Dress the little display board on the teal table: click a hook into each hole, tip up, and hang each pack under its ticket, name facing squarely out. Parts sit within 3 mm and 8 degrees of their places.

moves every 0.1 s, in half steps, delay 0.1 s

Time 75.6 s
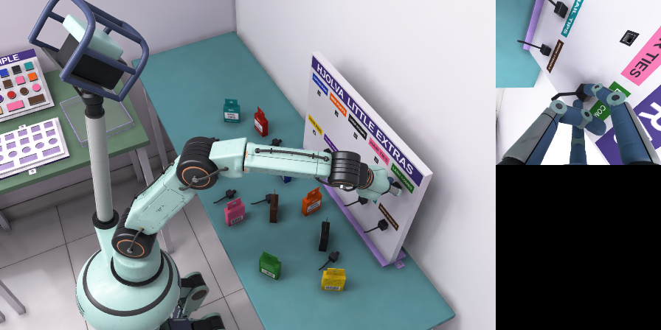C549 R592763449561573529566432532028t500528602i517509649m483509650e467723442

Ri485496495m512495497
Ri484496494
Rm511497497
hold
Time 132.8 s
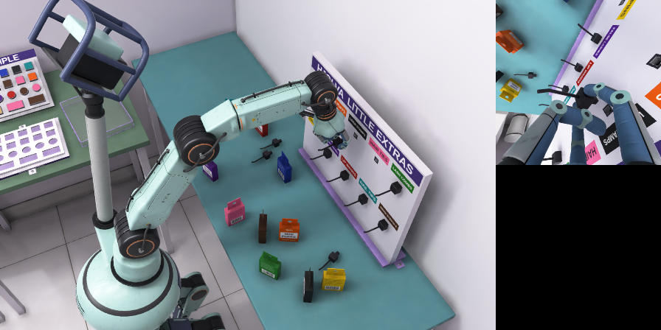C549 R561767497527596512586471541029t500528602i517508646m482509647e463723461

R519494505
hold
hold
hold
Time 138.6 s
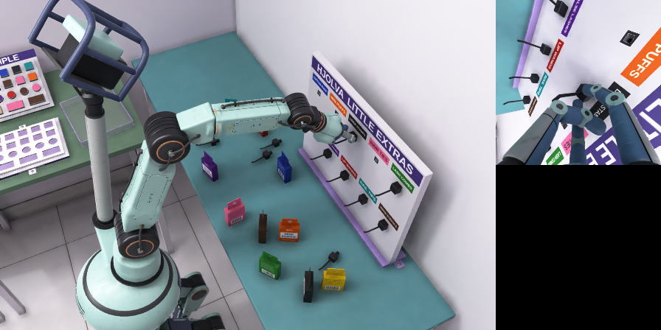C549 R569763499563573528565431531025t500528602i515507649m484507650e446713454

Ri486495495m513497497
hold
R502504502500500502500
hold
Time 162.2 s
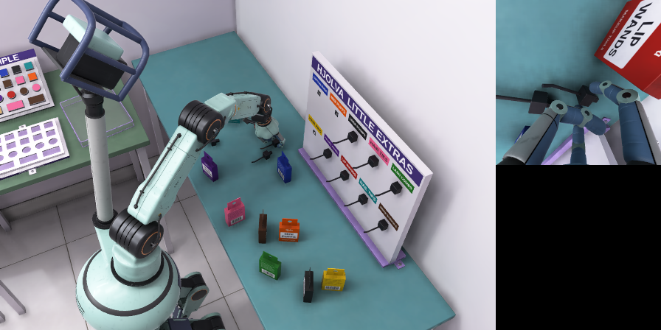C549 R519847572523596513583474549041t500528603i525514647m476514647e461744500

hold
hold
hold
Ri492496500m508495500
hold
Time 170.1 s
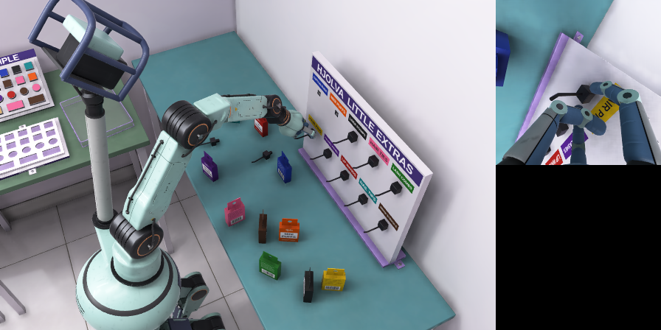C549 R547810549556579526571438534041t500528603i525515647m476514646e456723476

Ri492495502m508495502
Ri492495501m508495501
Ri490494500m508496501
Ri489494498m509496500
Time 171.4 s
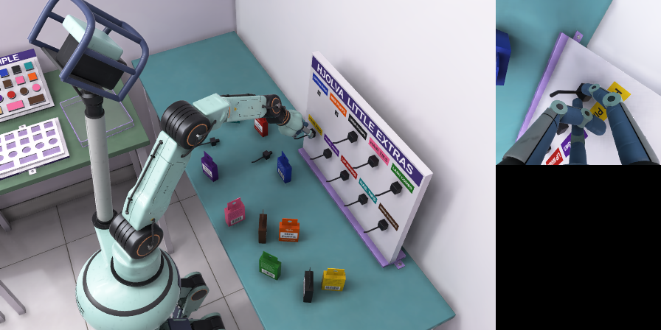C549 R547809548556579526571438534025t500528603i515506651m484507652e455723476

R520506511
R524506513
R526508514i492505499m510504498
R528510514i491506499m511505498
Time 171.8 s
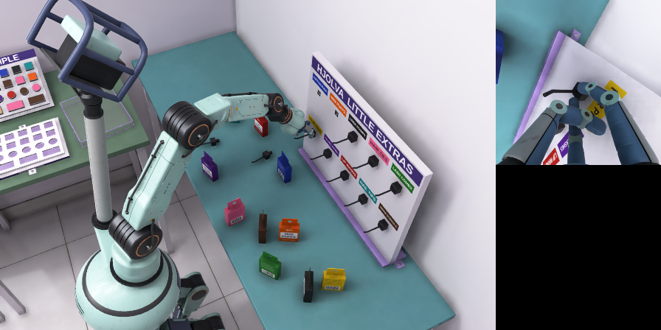C549 R548809549556579526571438534024t500528603i514497648m483499650e457724477

R530512514
R531512516
hold
R522516511
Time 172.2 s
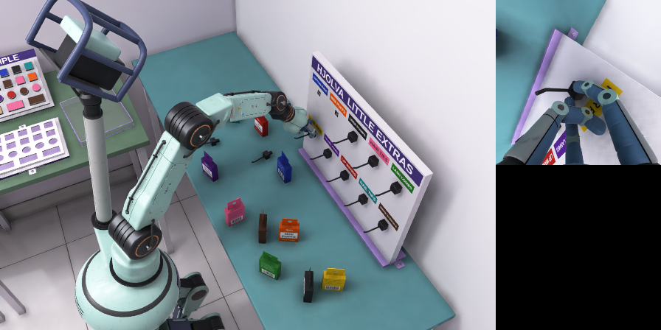C549 R550808550556579526572439534027t500528603i514491646m482493648e458726478

R513518506
R504518501
R496518499
R493518497
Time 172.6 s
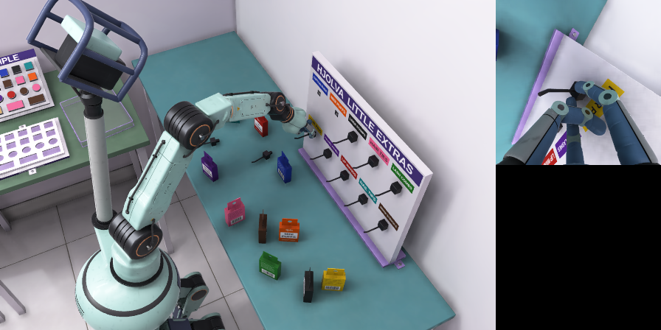C549 R549808550556579526571439534024t500528603i514496648m483497650e457725478

R498514500
Ri490504498m511503498
Ri489501497m512501497
hold
Ri510506501m492505501
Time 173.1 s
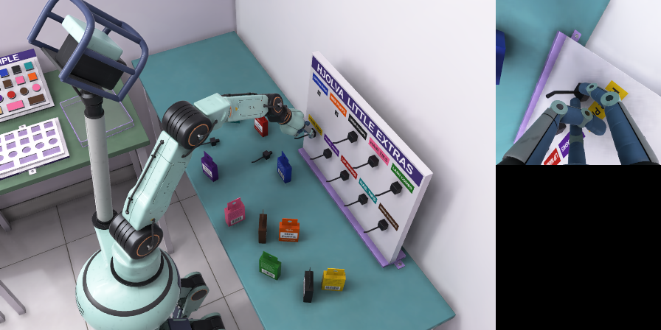C549 R548809549556579526571438533023t500528603i514501650m484503651e456724477

Ri507507500m493507500
Ri506508500m494508500
Ri506508499m494509499
Ri508507499m495505499
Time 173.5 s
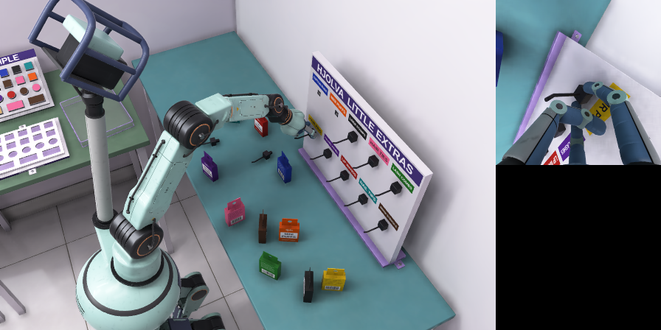C549 R548810550556579526571439534033t500528603i520508649m478510651e456724477

Ri505504499m498502498
Ri503503499m500501498
Rm501501498
Ri500501499m500501498
Ri500501499
hold
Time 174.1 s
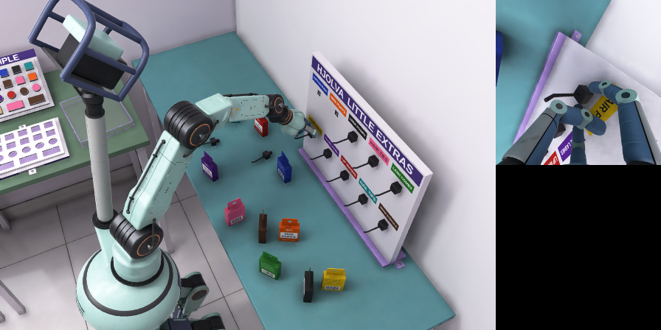C549 R548810550556579526571438534040t500528603i525513647m476513647e457725477

hold
R493492497
R485482496
R469472494499498504500
R449470497495496509500
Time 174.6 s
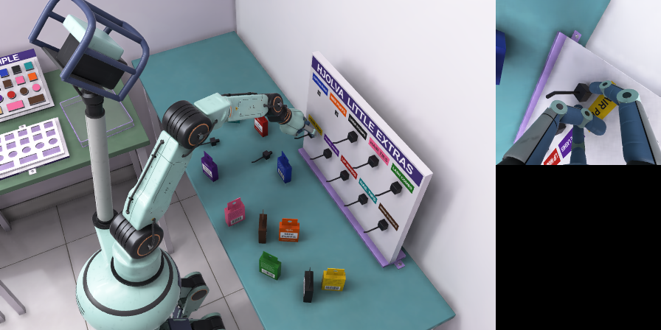C549 R547808549556579526571438534040t500528603i525514647m476514647e455723476

R421480510490492518500
R398496521488486526500
R389522527484484531500
R391548526482484531500
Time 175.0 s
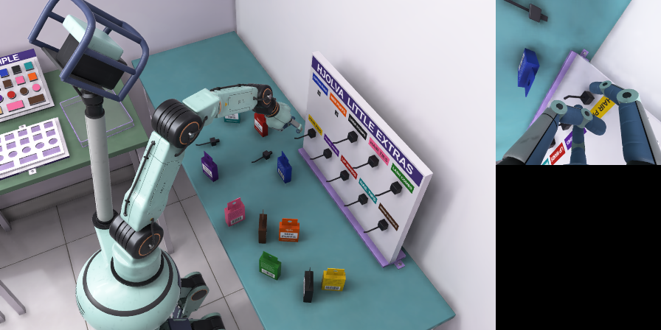C549 R534804550547585524575447540040t500528603i525514647m475514647e449719474

R410580523482486527500
R438602517485488522500
R465614509490492516500
R484610504495496509500
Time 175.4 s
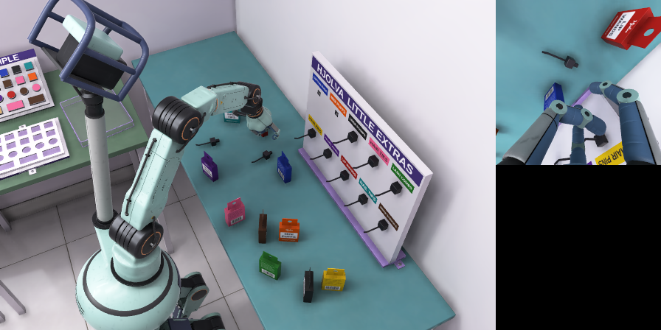C549 R511820555525595516578470554040t500528603i525514647m475514647e450722480

R496584501
R498554500
R500522498
R500506498
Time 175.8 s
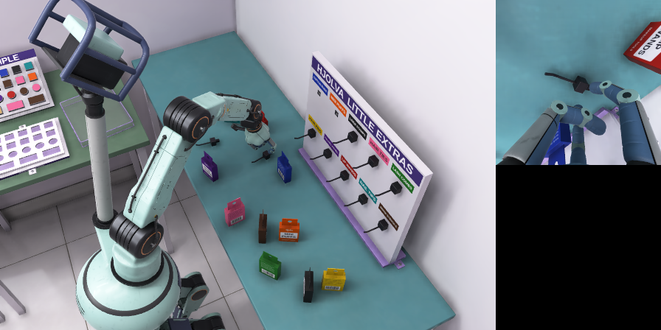C549 R509838556521597515578474556040t500528603i525514647m475514647e455729487

R500500500
hold
hold
hold
R500512500500498500500
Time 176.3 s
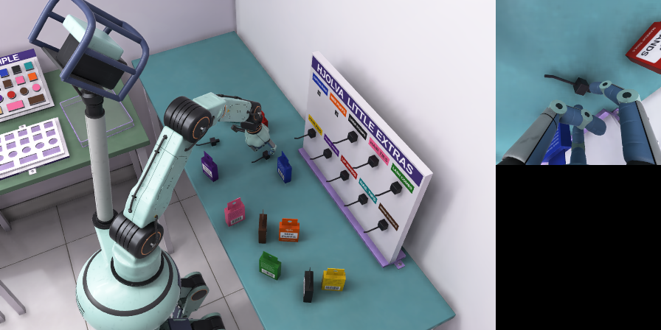C549 R509839556521597515578474556040t500528603i525514647m475514647e455729487

R500524500
R500534502
R500534502
R500528500
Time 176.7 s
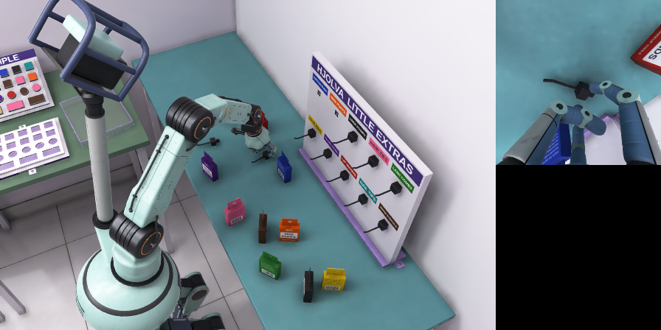C549 R509843556521597515578474557040t500528603i525514647m475514647e456731488

R500518500
R500508500
hold
hold
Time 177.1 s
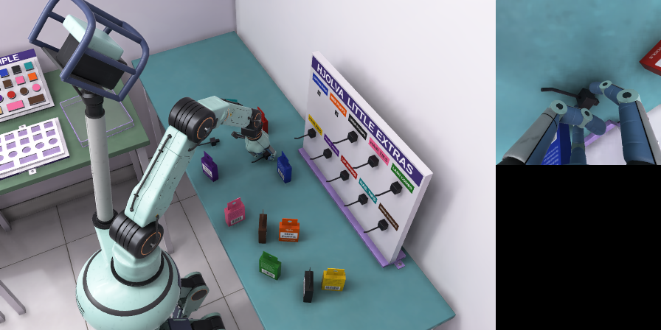C549 R509848556521597515578474557040t500528603i525514647m475514647e457733490

Ri492496500m508496500
hold
hold
hold
Ri494497499m505498498
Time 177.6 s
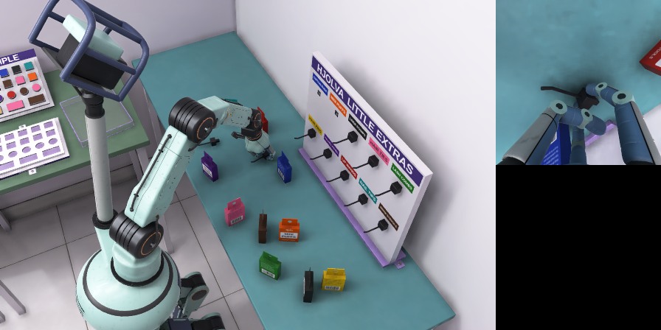C549 R509848556521597515578474557032t500528603i519511647m481511648e457733490

Ri492496498m507497497
Ri490496497m509497496
Ri489496496m511497495
Ri488498495m513498495
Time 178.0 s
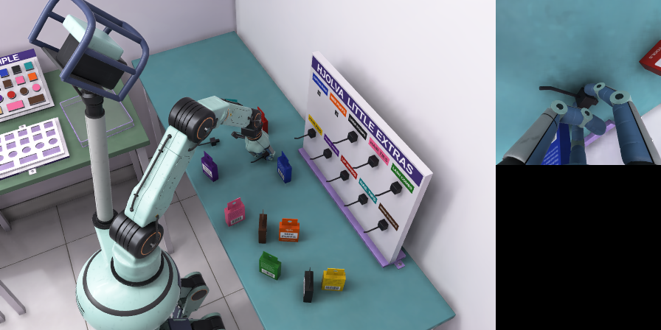C549 R509848556521597515578474557030t500528603i518509648m481509647e457733490

Ri487499494m515499494
hold
hold
R500492500
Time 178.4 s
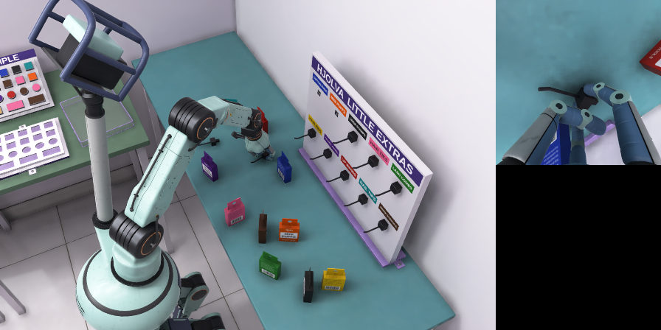C549 R509848556521597515578474557029t500528603i518508647m482509647e457733490

R500482500
R502462498
R507442493
R518418485500504500500
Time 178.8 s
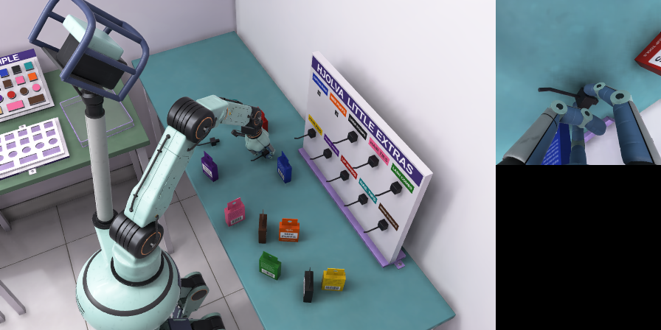C549 R509844556521597515578474557029t500528603i518508647m482509647e456731488

R529398476502506500500
R538390468502506498500
R543392463500506498500
R549394460500506500500
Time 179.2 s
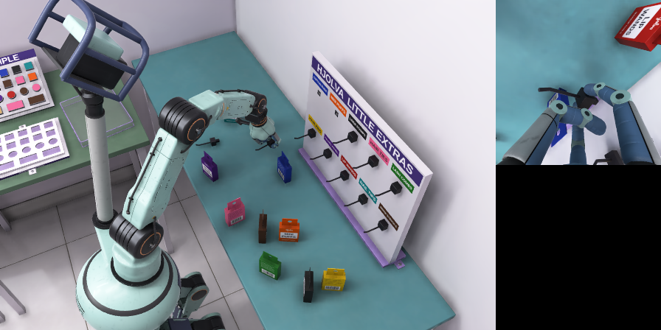C549 R515823551523596516580473554029t500528603i518508647m482509647e452723480

R552396458500506500500
R554398456500506498500
R556402455500506498500
R560402453500506498500
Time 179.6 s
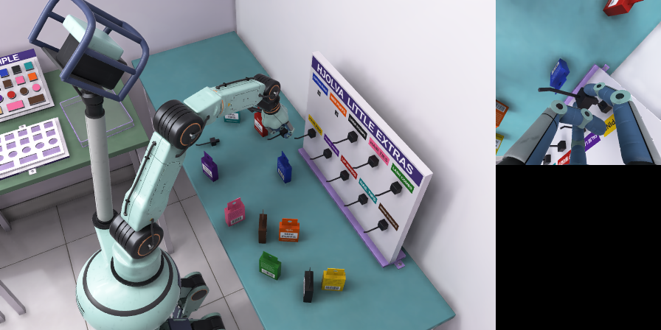C549 R526800542524596515582472550029t500528603i518508647m482509647e451719472

R561406450500506498500
R565410448500506498500
R567414450500508498500
R568422454500508498500
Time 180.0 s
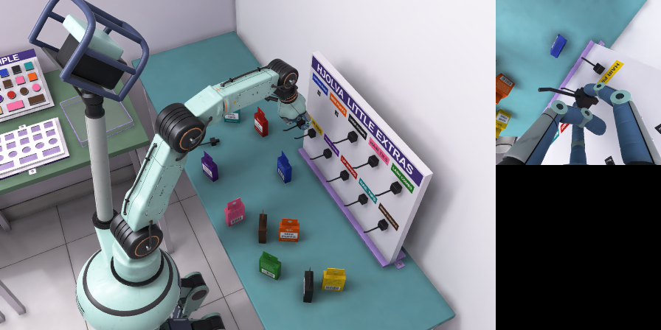C549 R537782532525596514583471547029t500528603i518508647m482509647e454719469

R565434460500508498500
R551458476500506498500
R535480493500504498500
R518494501
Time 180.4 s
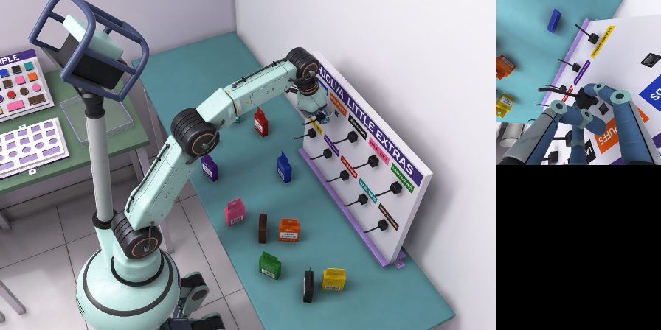C549 R551766523527595513586470542029t500528603i518508647m482509647e462725470

R504500501500502498500
hold
hold
R500500502
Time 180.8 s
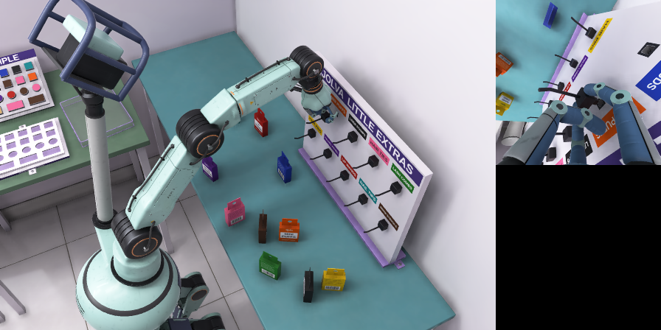C549 R555765522528595513586469541029t500528603i518508647m482509647e464727471

hold
R500500500
hold
R502500500
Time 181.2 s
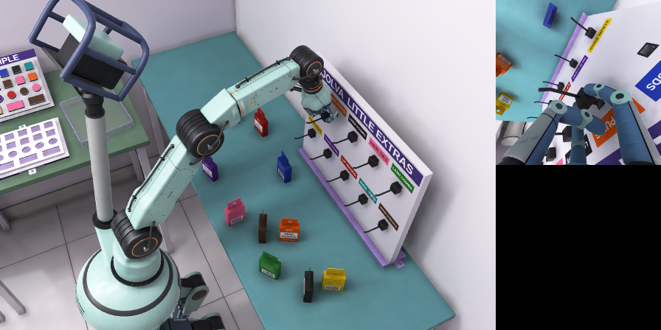C549 R555765523528595512586469541029t500528603i518508647m482509647e464727471

R508502503502502502500
R515502506502506502500
R519502507502506500500
R517502508
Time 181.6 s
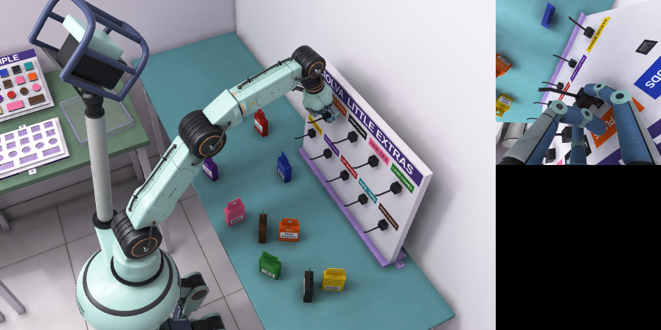C549 R556765523528595513587470539029t500528603i518508647m482509647e466729472

R513502506
R513500506
hold
hold
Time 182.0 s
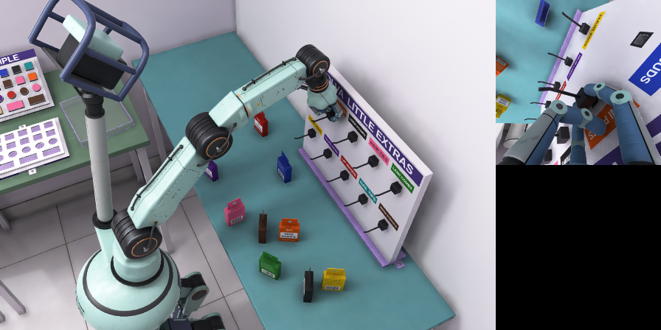C549 R559765524528595513587469537029t500528603i518508647m482509647e470733475

hold
R500500502503500493500
R502502502506500487500
R498502500511502478500
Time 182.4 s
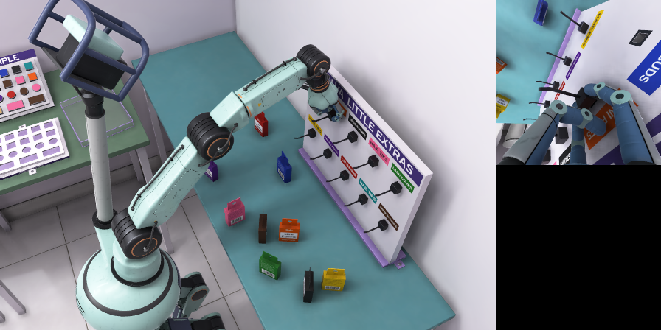C549 R560765525530595514587467537029t500528603i518509647m482509647e470732474

R498504500512502472500i498502500m503501500
R498504500514500470500i497503500m504501500
R500504500512500472500i496503500m506501500
R502504502509500478500i494503500m508500499
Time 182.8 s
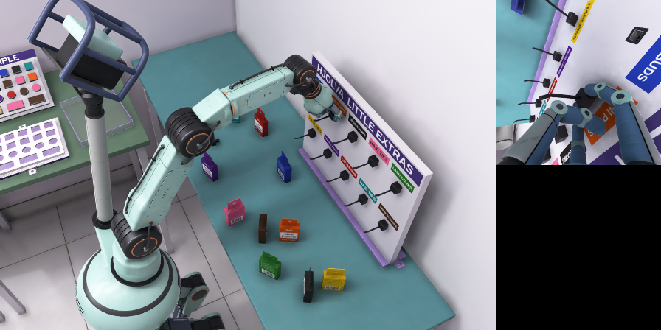C549 R561765525547586521579449533031t500528603i518510647m481510647e457721467

R505502503506500487500i492502499m510500497
Ri491502498m512500496
hold
hold
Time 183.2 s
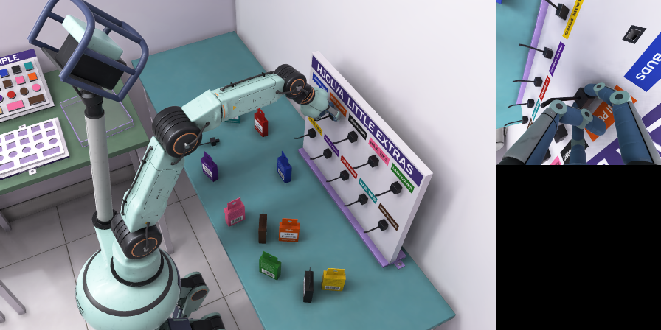C549 R561766525556579525573439530030t500528603i518509648m482509648e452717464

Ri508504500m494504500
Ri510506500m490506500
Ri509506499m490506500
Ri506504500
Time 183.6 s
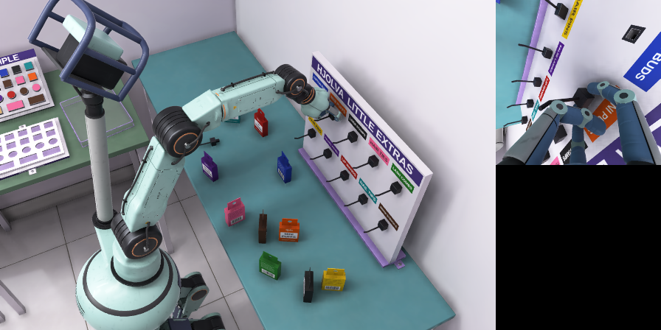C549 R561766525556579525573439530039t500528603i524513647m476513648e452717464

Ri502502500m500501500
Ri500502501m503499500
Ri498501502m504498500
Ri496501502
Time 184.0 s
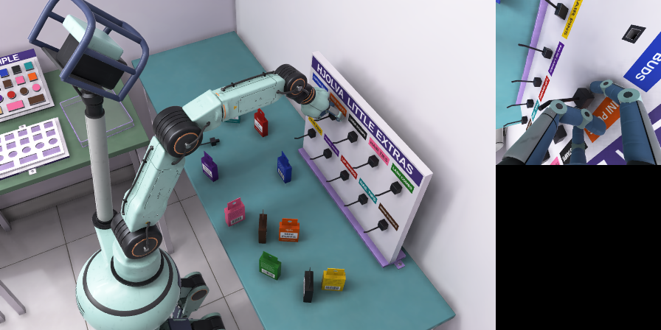C549 R561766525556579525573439530042t500528603i526514647m474514648e452717464

Ri495501502
Ri494501501
Ri496502500
Ri499502498
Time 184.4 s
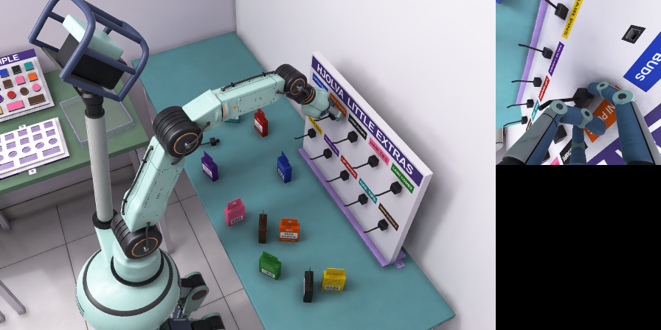C549 R561766525556579525573439530038t500528603i521513649m476513648e452717464

Ri504504498
Ri508504498
Ri510506499m495504499
Ri512508501
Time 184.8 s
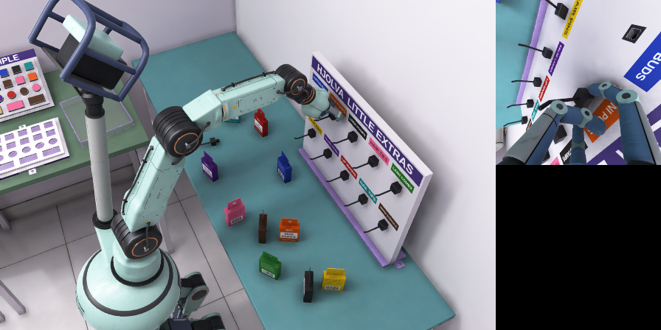C549 R561766525556579525573439530039t500528603i522514646m476513648e452717464

Ri515512502
Ri512512503
Ri507511503
Ri500510503
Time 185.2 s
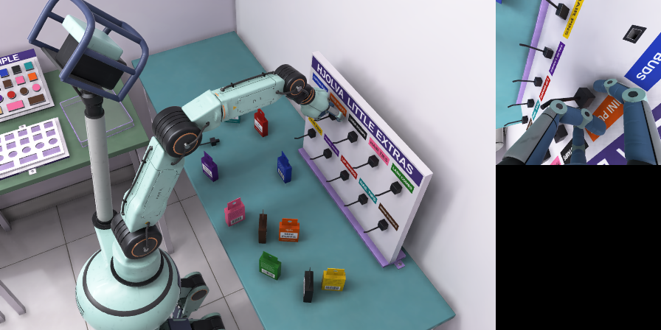C549 R561766525556579525573439531049t500528603i531517646m471517647e452717463

Ri495509503
Ri492509502
Ri491510502
Ri493511501
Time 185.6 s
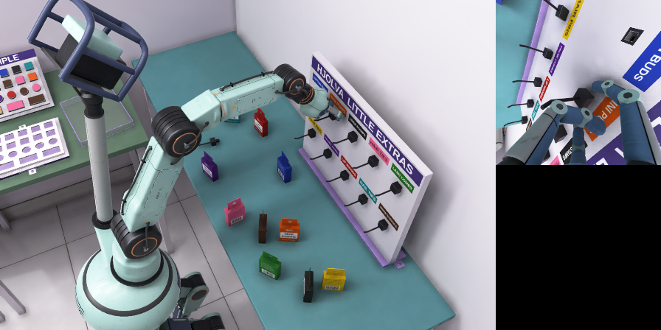C549 R560765525556579525573439531047t500528603i528517648m471517647e451717463

Ri497513501
Ri503514500
Ri506514499
R504500499501500496500i505512498
R497496496503498492500i506511498
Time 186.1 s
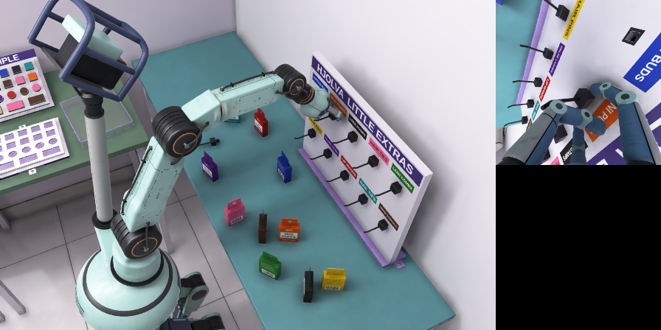C549 R560765525555579525573439531044t500528603i523517648m471517647e452717463

R489492494502498490500i510511499
R485492492502496488500i512508501
R487494494503496492500i510499503
Ri500493502
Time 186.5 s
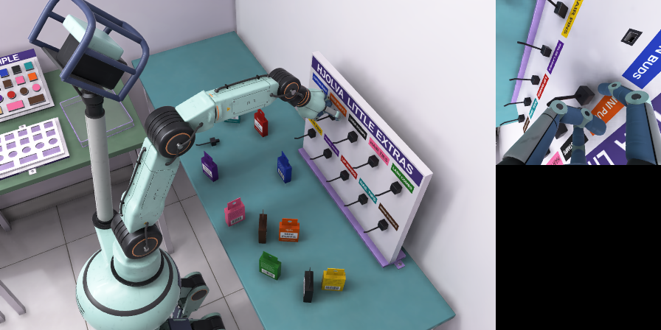C549 R559764524561574528567433532053t500528603i532527646m471517647e447714460

R500500498i494491500
hold
Ri496496499
Ri489493500m508495502
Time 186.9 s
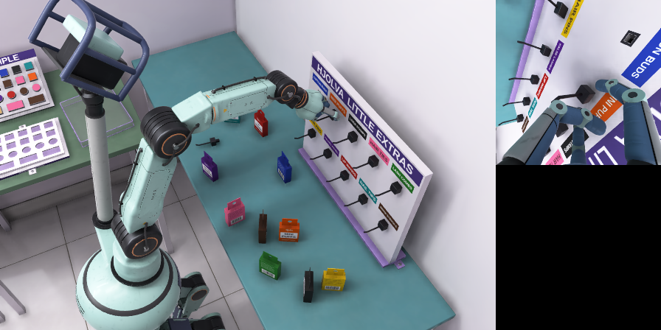C549 R558764524561573529566432531050t500528603i532520648m471517647e445713459

Ri492495502
Ri492495502m508495502
Ri492495501m509495501
Ri490494500m510494500
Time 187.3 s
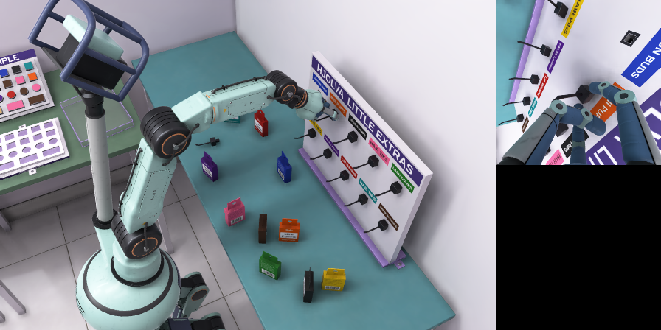C549 R558764524561573529566432531038t500528603i523514649m478513649e445713459

Ri488493498m511493498
Ri487493497m513493497
Ri485493495m515493495
Ri486494495m514495495
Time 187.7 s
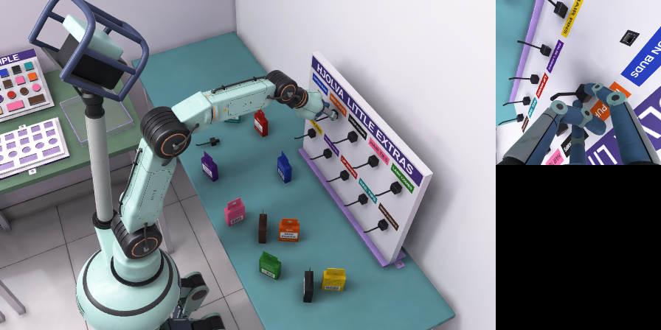C549 R558763524561573529566432531029t500528603i518509650m482509650e445713459

R500504500500500500500i487496495
Ri488496496
Ri488497496
hold
R502502502
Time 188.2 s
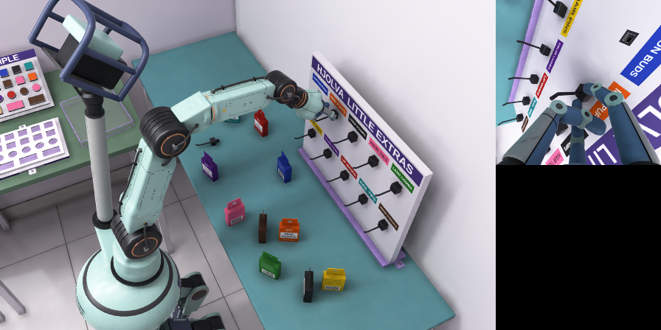C549 R558763524562573529566432531028t500528603i517508651m483507651e445713459

R509502505
R515502508
R518502510
R522504511i488500497m513499496
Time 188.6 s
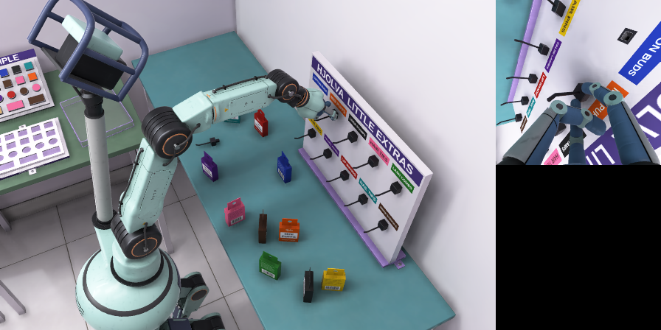C549 R559763524562573529566432531026t500528603i517504650m482504650e446714460

R526506512i489504498m513503497
R526506512i489507499
R528508514i488505498m514504497
R526510512
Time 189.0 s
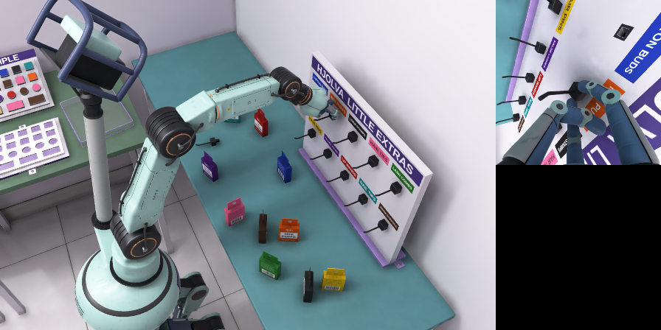C549 R561762525561573529566432531027t500528603i517497649m482497648e449715461

hold
R515512508
R505514503
R498514498
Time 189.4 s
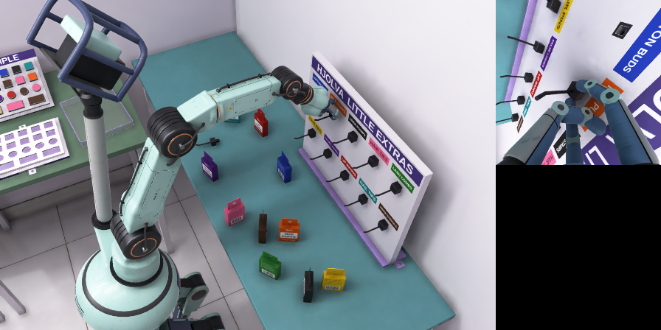C549 R562762525561573529566432531027t500528603i517495648m482495647e450716462

R492514497
R493512497
R498510500
hold
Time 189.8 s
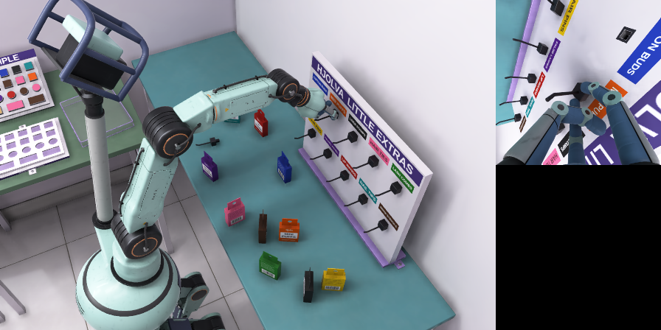C549 R560762524562573529566432531026t500528603i517503650m482503650e447714460

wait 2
Ri510506501m489506501
Ri509505500m491505500
Ri509505499m492505499
Ri506505499m494505499
